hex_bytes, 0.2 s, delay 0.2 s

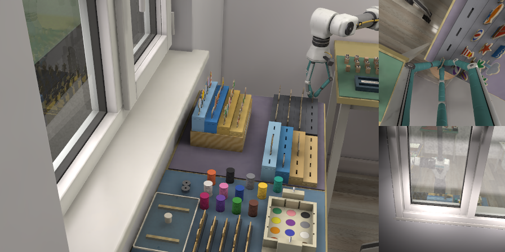R 467 906 1630, 0 100 0, -98 0 22, 8, tips 0 -10 200, 10 6 199, -8 4 200. Base. Camera 937, 0 54 84, 100 0 0

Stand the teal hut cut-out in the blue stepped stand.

84B8076C1800800800FEE8007CB7F67E67EC8037CC8237F7800800800
